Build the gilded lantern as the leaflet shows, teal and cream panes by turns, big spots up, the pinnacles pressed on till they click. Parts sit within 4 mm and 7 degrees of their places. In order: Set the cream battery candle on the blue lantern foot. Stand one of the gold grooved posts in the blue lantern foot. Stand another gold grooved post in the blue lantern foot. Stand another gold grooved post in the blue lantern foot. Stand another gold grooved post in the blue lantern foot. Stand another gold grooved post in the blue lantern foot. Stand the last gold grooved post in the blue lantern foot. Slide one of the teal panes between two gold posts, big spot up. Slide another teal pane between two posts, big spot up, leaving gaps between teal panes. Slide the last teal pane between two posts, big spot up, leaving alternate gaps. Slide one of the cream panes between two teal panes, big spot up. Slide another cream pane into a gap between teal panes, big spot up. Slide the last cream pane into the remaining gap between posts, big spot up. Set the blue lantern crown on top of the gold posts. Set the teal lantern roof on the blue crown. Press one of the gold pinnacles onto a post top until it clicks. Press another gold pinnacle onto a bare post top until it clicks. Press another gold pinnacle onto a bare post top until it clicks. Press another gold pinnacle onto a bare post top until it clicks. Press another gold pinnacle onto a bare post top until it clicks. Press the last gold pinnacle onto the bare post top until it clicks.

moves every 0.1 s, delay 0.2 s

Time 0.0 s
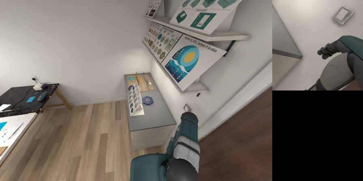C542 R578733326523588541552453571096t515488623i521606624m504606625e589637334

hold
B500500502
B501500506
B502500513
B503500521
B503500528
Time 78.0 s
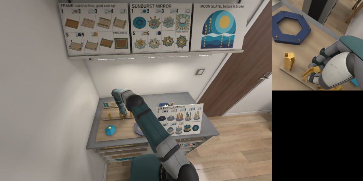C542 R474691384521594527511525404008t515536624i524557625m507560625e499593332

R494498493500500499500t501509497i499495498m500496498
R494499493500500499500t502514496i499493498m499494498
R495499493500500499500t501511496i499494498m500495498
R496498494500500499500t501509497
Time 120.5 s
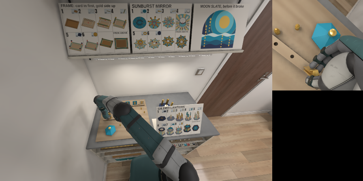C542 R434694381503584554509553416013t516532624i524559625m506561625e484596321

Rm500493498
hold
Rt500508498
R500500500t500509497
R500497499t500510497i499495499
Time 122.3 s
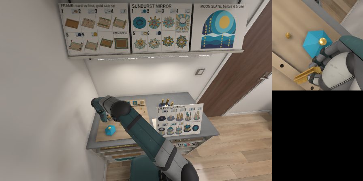C542 R433690371503584554509554416005t515536623i524556624m506556625e483586316

R507485502500502500500t501509497i498493497m500495498
R515494505500505500500
R529498510500509500500
R542499515500514499500
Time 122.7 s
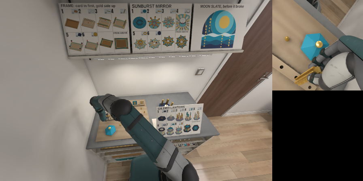C542 R435684371505584555507554416005t515536623i524555625m506556624e486581315

R554499519501519499500
R561499522501521500500t501512496i499493497m500495498
R564499523501523500500t502513496i499492497m500494498
R564498522501524499500t502515495i498491497m500493497
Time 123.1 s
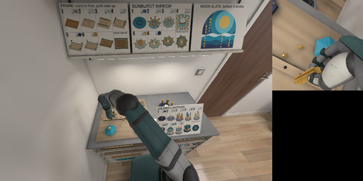C542 R454684377517583553489555417005t515536623i523555625m506556625e496574320

R563498522500524499500
R563499523501523499500
R563499523501524499500t502512496i498492497m499494497
R562500523501524499500t501509497i499493497m499495498
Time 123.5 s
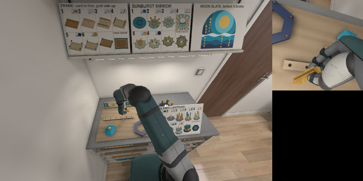C542 R482683386535582545462556426004t515536623i523555625m507556625e509570326

R562501523501524499500t502511497i499492497
R563503523501525499500t501509497i499493497
R563505523501525499500m500496498
R563507524501524499500t502511497
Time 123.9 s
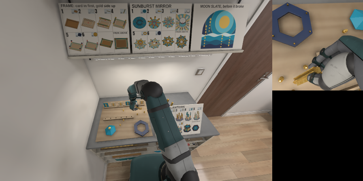C542 R510683396549581531439557445004t515536624i524555625m506556625e523571332

R563509524501524499500t502513496i498492497m500495498
R562509523501523499500t502511497i498493498m500496498
R556508521501520499500t502512496i498492497m500495498
R549507518500518499500t502514495i497491496m499493497
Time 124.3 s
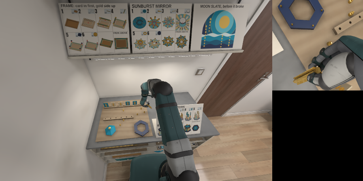C542 R537687405558581512425559470004t515536624i524555625m506556625e537578339

R534505513500513499500t502515495i497490496
R521503508501507500500t502512496i498492497m499495498
R509501504501503500500t502510497i499493497m500496498
hold
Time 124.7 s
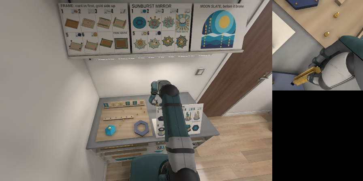C542 R556689411560580498420559488004t515536624i523555625m506555625e545585343

hold
hold
hold
hold
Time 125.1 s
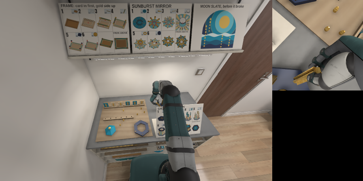C542 R557689411560580498420559490005t516536624i524555625m506555625e546585343

R499500499
hold
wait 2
R499503499500495500500
R498506498499492501500
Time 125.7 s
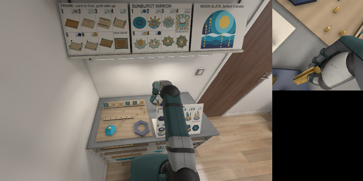C542 R557690411560580498420559490005t516536624i524555625m506555625e546585343

R498506498499494500500
R499505500
R500506500
R501507500500500500500
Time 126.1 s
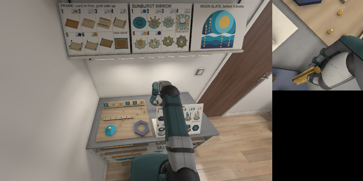C542 R556692411559580502421559483005t516536624i524555625m506555625e545586343

R502507500
R502506500
hold
Ri498492497
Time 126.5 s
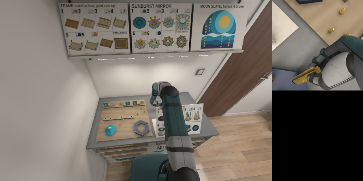C542 R557694411559580502421559483005t516536624i524555625m506555625e546588344

Rt502513496i498491497
R501501500t502515495m500495498
Rt501512496i498492497m500496498
R502499500t500504499i499498499m500499499
R504497500t500499500i500501500m500501500
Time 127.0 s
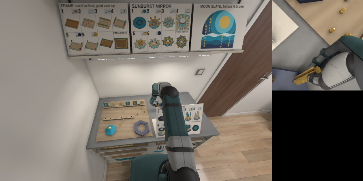C542 R557695411559580502421559483004t516536624i524555625m506555625e546588344

R509495500501501500500t500496500i500503500m500503500
R512494501502502500500t500495500i500505500m500505500
R513494501502503500500t500494500i500507500m500508500
R513495500501503500500t500494500i500508500m500508500
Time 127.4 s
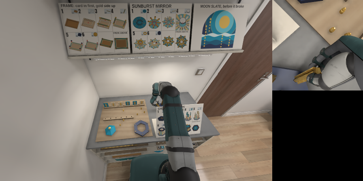C542 R559693411559580502421559484009t515533624i524557625m506557625e547586343

R514496500501502500500t500497500
R515497501
R515498501501499500500
R514499501
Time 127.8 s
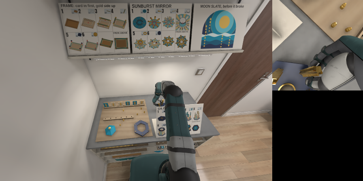C542 R565691411559580502420559488023t515528624i524565625m506566625e550585342

R509501500501500500500
R503504500501500500500t500495500i500505500m500505500
R500505500
R499504500
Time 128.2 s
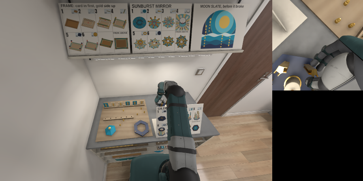C542 R570692411559580503420559488025t515527624i524567625m506567625e552585342

hold
hold
hold
hold
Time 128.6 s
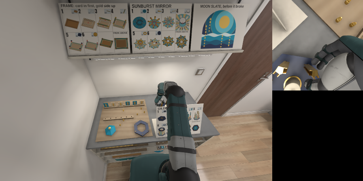C542 R569693411559580503420559488033t515523624i524571625m506571625e552586343

hold
hold
hold
hold
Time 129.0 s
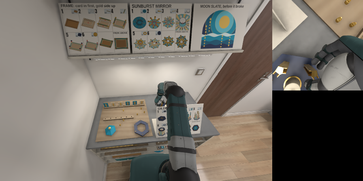C542 R569693411559580503420559488033t515523624i524571625m506571625e552586343

hold
R500497500
R500492500
R500485499
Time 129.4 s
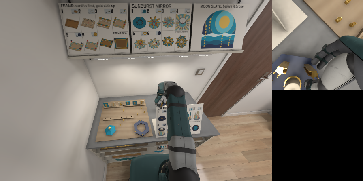C542 R569693411559580503420559488033t515523624i524571625m506571625e552585342

R500479499
R500476500
R500476500
R500482500500499500500
